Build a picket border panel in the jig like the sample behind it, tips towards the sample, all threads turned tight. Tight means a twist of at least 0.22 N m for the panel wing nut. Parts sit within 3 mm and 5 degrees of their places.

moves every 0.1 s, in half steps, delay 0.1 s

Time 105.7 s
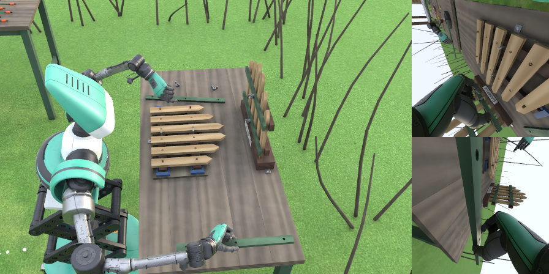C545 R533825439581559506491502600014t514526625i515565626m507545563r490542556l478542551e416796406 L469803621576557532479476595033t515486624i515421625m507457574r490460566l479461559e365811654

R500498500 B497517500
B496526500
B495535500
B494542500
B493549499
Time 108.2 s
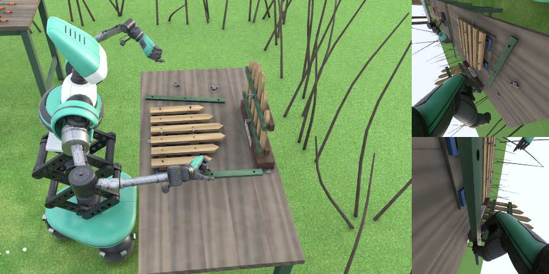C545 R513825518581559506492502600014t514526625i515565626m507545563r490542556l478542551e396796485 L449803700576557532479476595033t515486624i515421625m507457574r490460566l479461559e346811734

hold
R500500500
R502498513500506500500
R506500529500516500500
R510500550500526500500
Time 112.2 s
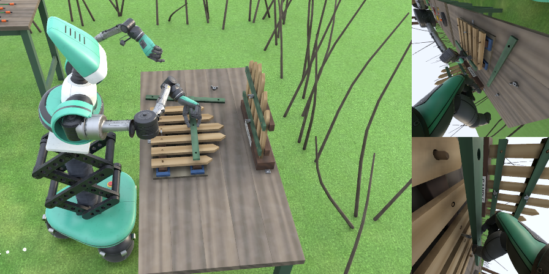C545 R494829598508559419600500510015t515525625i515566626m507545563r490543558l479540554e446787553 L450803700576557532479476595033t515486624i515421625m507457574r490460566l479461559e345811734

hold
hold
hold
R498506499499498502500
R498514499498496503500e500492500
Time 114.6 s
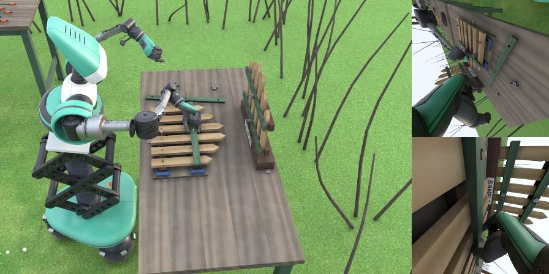C545 R494838598509558419599502512021t514521624i515570626m507545564r490543558l478540554e446788554 L450803700576557532479476595033t515486624i515421625m507457574r490460566l479461559e345811734

Rt501498500r500498506
Rm500500506r500499504l501499503
Rm500499505l500500502
Rr500500502
R498488499m500499502l500500501
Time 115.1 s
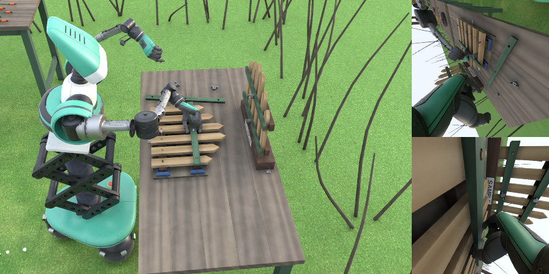C545 R494838598509558419599502512027t515518624i515576626m507544572r490542563l479539558e446788554 L450803700576557532479476595033t515486624i515421625m507457574r490460566l479461559e345811734

R498466499e498476499
R497442510500494500500m500500501r500499501e495452501
R492426525500486500500e491440507
R487436546500476500500r500499501
R483462560500468500500
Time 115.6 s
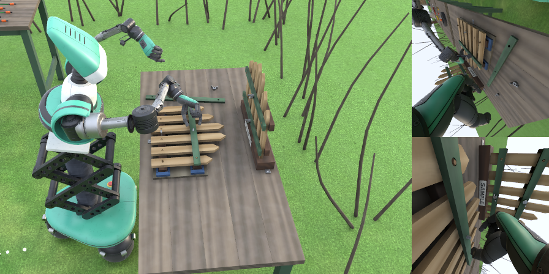C545 R494826601514558420598501518026t515518624i515576626m507543574r490541565l479539559e445780554 L450803700576557532479476595033t515486624i515421625m507457574r490460566l479461559e345811734

R482488569500460500500
R481498570500458500500
R481502570502458501500
R481500570503460499500e497490512
R481502570503460499500e500502512
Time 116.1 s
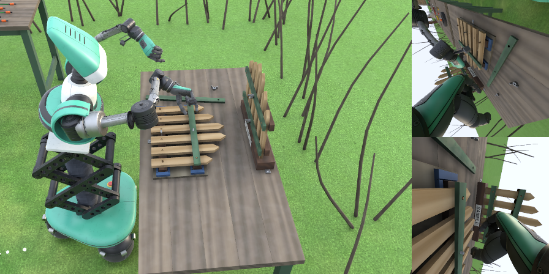C545 R491824618540558429587502550026t515518624i515576626m507543574r490540566l479539559e445777557 L450803700576557532479476595033t515486624i515421625m507457574r490460566l479461559e345811734

R481502570500458500500e501508510
R481504570502458501500e502510508
R484500570502458501500
R482502569502458501500
R484500570503458499500
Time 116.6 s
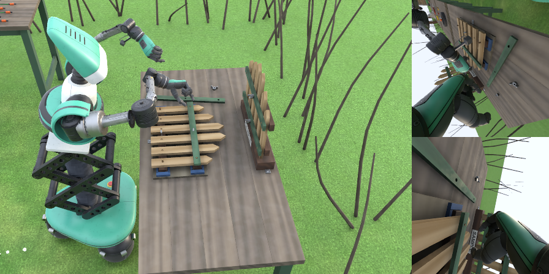C545 R487824637562559448564502577026t515518624i515576626m507543574r490540566l479539559e445778560 L449803700576557532479476595033t515486624i515421625m507457574r490460566l479461559e346811734

R482502569502458501500
R484502570502460501500e499502509
R485502568502460501500e499502509
R485502568502460501500e500506507
R485502564502460501500e500506507
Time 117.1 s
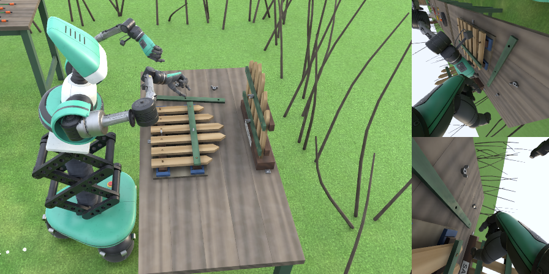C545 R484825656576559472534501594026t515518624i515576626m507543574r490540566l479539559e445779563 L450803700576557532479476595033t515486624i515421625m507457574r490460566l479461559e346811734

R489500558502464501500
R492500549502470501500
R493502540502476501500
R495500527502482501500
R496500514
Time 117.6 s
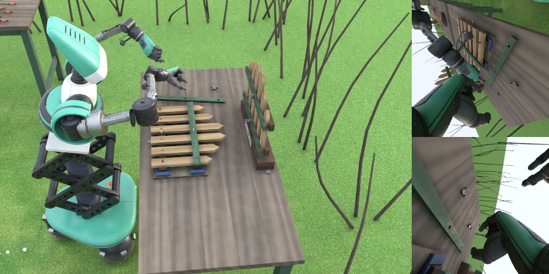C545 R482825669580560494508501600026t515518624i515576626m507543574r490540566l479539559e445780565 L450803700576557532479476595033t515486624i515421625m507457574r490460566l479461559e346811734

hold
hold
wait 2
R498526499
R498552499
R498576499e504538505
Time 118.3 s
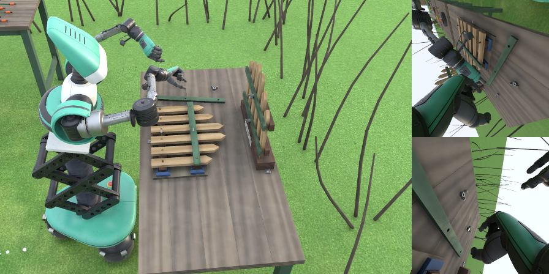C545 R482826670580560496505500600026t515518624i515576626m507543574r490540566l479539559e445782565 L449803700576557532479476595033t515486624i515421625m507457574r490460566l479461559e346811734

R501582498e502538508
R500578500
R500564500
R500548500
R500536500
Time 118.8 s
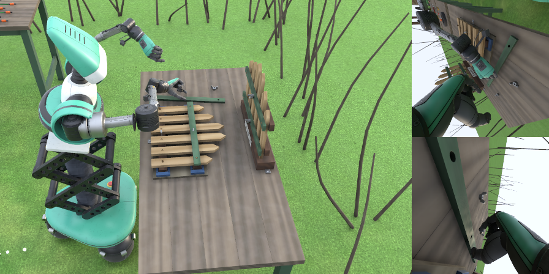C545 R481845670580560496505501600026t515518624i515576626m507543574r490540566l479539559e446791567 L450803700576557532479476595033t515486624i515421625m507457574r490460566l479461559e345811734

R498520499
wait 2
Ri501499499
Rt502500500
Rt502505500i501494500
R500502500i500495500
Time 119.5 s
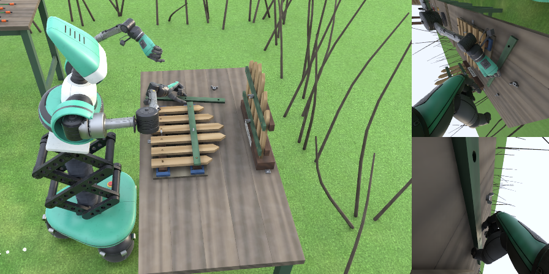C545 R481850670580560496505500600026t514518624i515576625m507543574r490540566l479539559e445794567 L449803700576557532479476595033t515486624i515421625m507457574r490460566l479461559e345811734

Rt501505500
Rt501505500i500494500
Ri501495500
Rt502505500i501494500
Rt502505500i501493500
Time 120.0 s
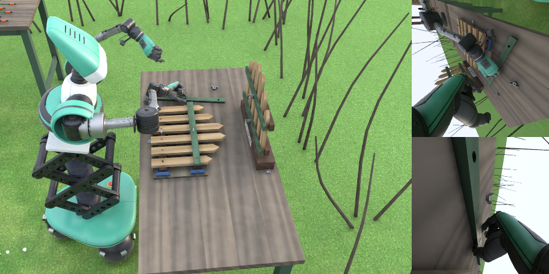C545 R481850670580560496505500600018t513524625i514571626m507543574r490540566l479539559e445794567 L449803700576557532479476595033t515486624i515421625m507457574r490460566l479461559e345811734

Rt502505500
Rt501503500i501493500
Rt501505499i501494499
Rt502510498i502489497m500500498r500500498l500501498
Rt503515496i503484495m500500497r500500497l501500497
R499492497t502515496i503484495m500500497l501501497
R499472497t502516495i502483495m500500497r500500497l501501498
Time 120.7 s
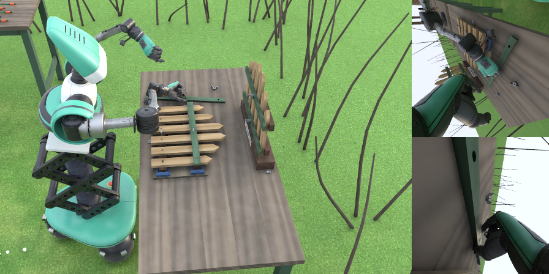C545 R481850670580560496505500600013t514527625i515567626m507544572r490540563l479539557e445794567 L449803700576557532479476595033t515486624i515421625m507457574r490460566l479461559e345811734

R500440500t501514496i502486496m500500497r500500497l501500498e500458496
R500410500t501509498i501491498m500500497l500500498
R495398488500506500500m500500497r500500497l500500498
R487406467500518500500t501510498i502490498m500500497l500500498
R481434447500530500500t501512497i502488497m500500497r500501497l500501498
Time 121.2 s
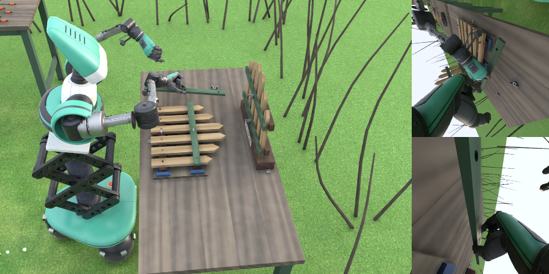C545 R481832669580560494508500600014t515527624i515567626m507544567r490540559l479540554e445785566 L450803700576557532479476595033t515486624i515421625m507457574r490460566l479461559e346811734

R479466434498538499500t501514497i502487497m500500497l500501498e496470491
R477490428498542499500t501515496i502485496e497478493
R477498426500544500500t501516496i502484496m500501498r500501499l500501499
R477500426500544500500i502483495
R477500426500544500500i502484495r499501499
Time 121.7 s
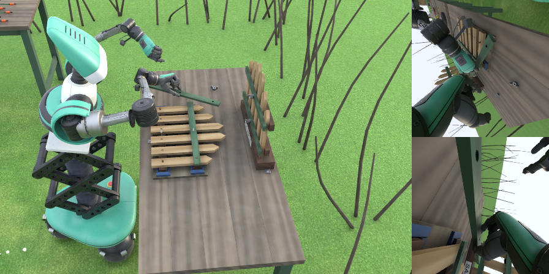C545 R475825651573561469539500592013t515527624i516567626m507544563r490541557l478541551e445779562 L450803700576557532479476595033t515486624i515421625m507457574r490460566l479461559e346811734

R477500426498544499500r499501499
R477500426500544500500e499496497
R479500425500544500500e499496497
R479500425499544502500e500492493
R478502424497544501500e497482498
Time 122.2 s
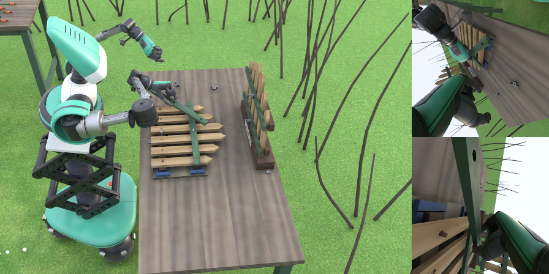C545 R469825632558561445569499572014t515527625i516566626m507545563r490542556l478542551e445778560 L449803700576557532479476595033t515486624i515421625m507457574r490460566l479461559e345811734

R479498425498544499500e491462495
R479500425498544499500e488454497
R481500423498544499500e487450495
R479502422498544499500e482450494
R481500423500544500500e484456488
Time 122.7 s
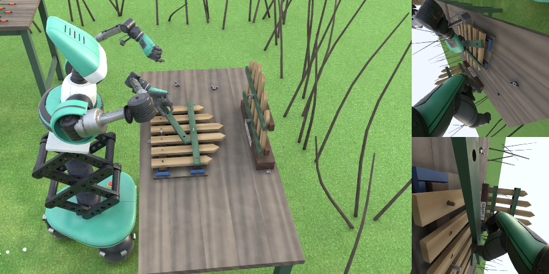C545 R462826613535561428590500543014t515527625i516566626m507545563r490542556l478542551e443770559 L449803700576557532479476595033t515486624i515421625m507457574r490460566l479461559e345811734

R481500426500542500500e484462488
R482500433500538500500e484464488
R484510444499530502500e485470494
R490518462499522502500e487476502
R495520476500514500500e491484507
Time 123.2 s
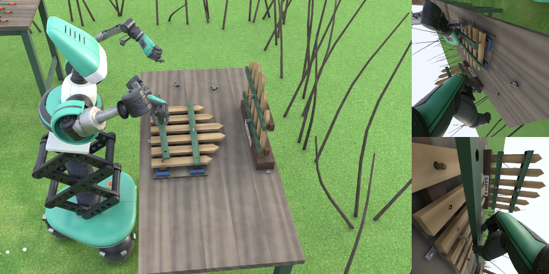C545 R457827597511561421599500514014t515527625i516566626m507545563r490542556l478542551e439760556 L449803700576557532479476595033t515486624i515421625m507457574r490460566l479461559e345811734

hold
R499502497500502500500
hold
R500500500
Rr500501500l501499502
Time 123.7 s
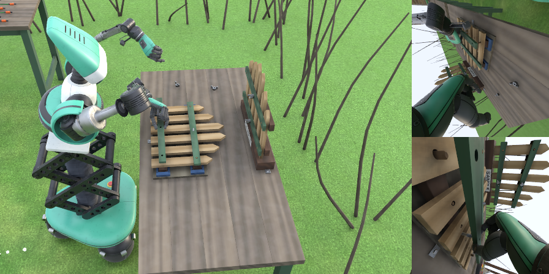C545 R456829595508561421600500509014t515527625i516566626m507545563r490542556l478542551e438758556 L449803700576557532479476595033t515486624i515421625m507457574r490460566l479461559e345811734

hold
hold
Rl501499502
hold
Rr500500499
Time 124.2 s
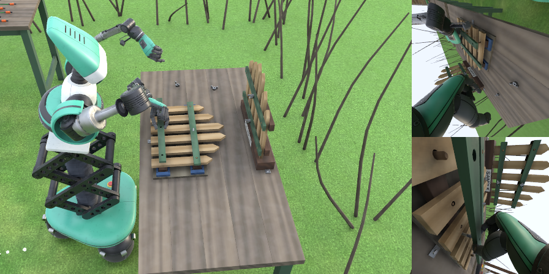C545 R456829595508561421600500510014t515527625i516566626m507545563r490543557l479540553e438758556 L450803700576557532479476595033t515486624i515421625m507457574r490460566l479461559e345811734

hold
hold
hold
hold
R499506502498500499500e498498511
